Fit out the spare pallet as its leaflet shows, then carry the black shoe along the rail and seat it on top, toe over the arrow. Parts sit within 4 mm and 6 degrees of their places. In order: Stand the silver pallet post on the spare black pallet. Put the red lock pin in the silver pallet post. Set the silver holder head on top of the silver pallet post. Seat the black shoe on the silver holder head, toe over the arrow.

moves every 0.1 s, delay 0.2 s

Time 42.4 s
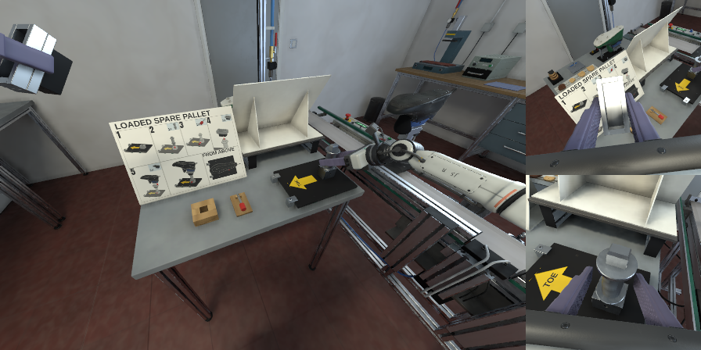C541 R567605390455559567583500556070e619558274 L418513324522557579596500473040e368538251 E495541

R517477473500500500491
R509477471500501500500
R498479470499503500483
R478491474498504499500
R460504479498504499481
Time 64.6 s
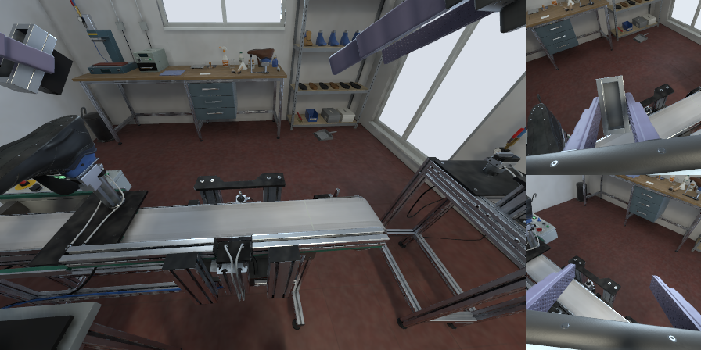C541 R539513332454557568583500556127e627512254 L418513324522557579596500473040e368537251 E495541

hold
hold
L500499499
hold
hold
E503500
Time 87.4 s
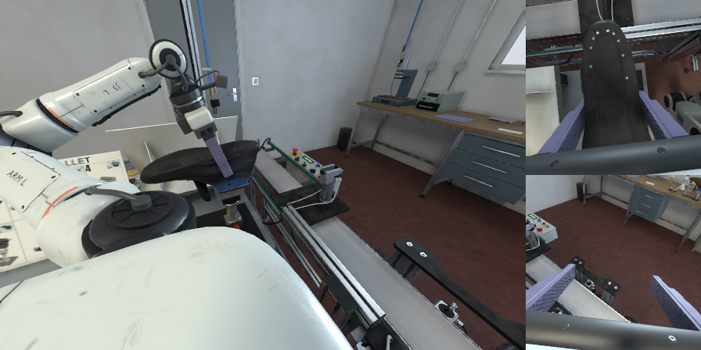C533 R609516226548557567582499442127e568515116 L471566358526596512544500410081e398532310 E565533

L500500499500500500540
L500500499500500500540
L500499499500500500540
L500500500499500500539
L500501500
hold
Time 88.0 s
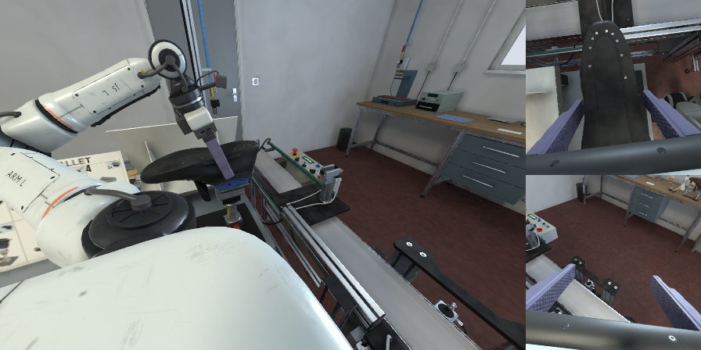C533 R609516226548557567582499442127e568515116 L471565359526596513544500410121e398532310 E565533

hold
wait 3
L500500501501500501500
hold
L500500500501500500500
hold
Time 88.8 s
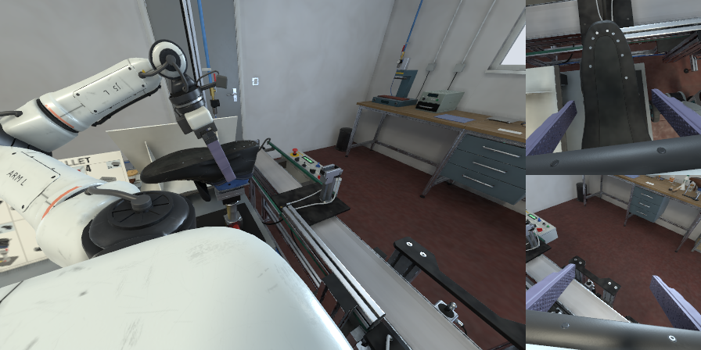C533 R609516226548557567582500442127e568515116 L471566359526596513544500410128e398532310 E565533

hold
L499493500
L498484500
L498472499
L498464498499500500500
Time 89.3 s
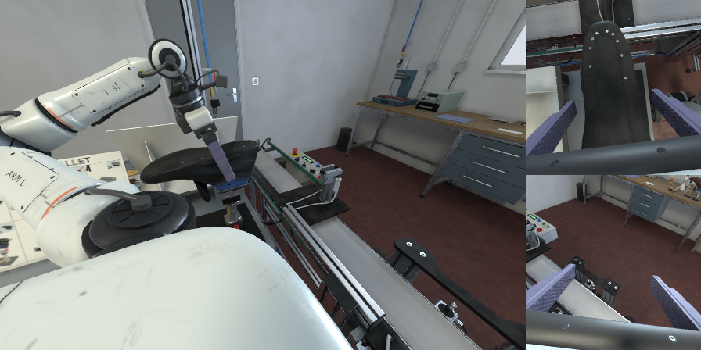C533 R609516226548557567582499442127e568515116 L471564359526596513544501410128e398531311 E565533

L497460498
L496458498e508477504
L494456497e507470496
L492456496e508471495
L493464496
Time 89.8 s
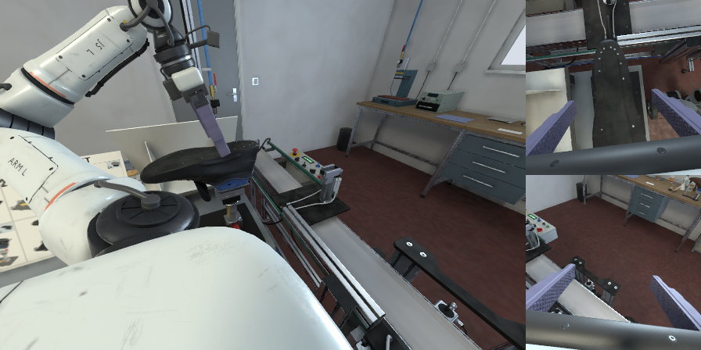C533 R609516226548557567582499442127e568515116 L469543358526596513544500410128e402519313 E565533

L495475497
L497487499
hold
hold
hold
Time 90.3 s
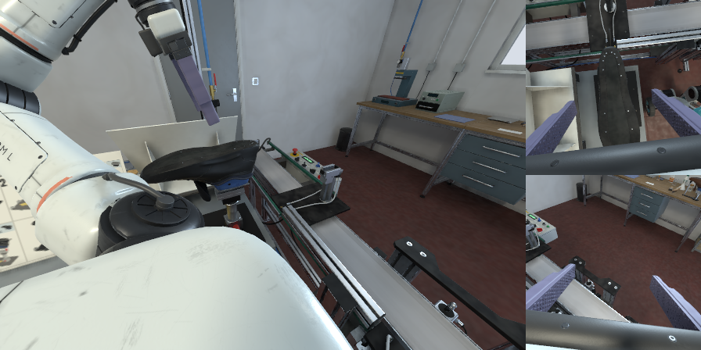C533 R609516226548557567582499442127e568515116 L466528356526596513544500410128e405513312 E565533

hold
hold
hold
hold
hold
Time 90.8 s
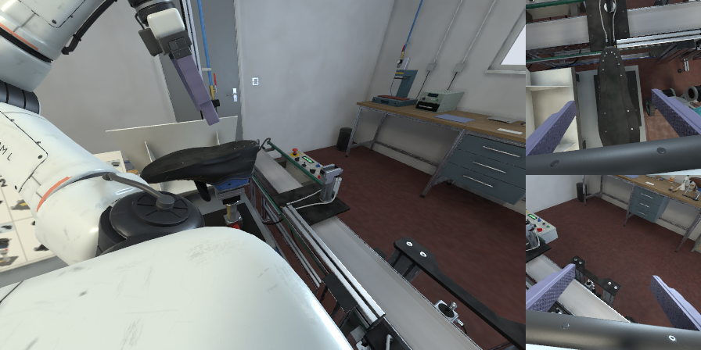C533 R609516226548557567582499442127e568515116 L466528356526596513544500410128e405513312 E565533

hold
hold
hold
hold
hold
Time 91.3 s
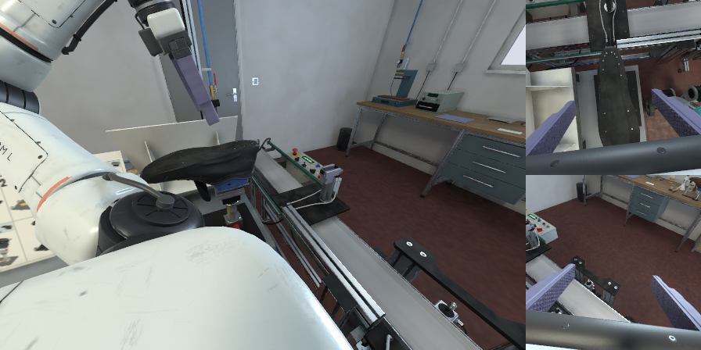C533 R609516226548557567582499442127e568515116 L466528356526596513544500410128e405513312 E565533

done
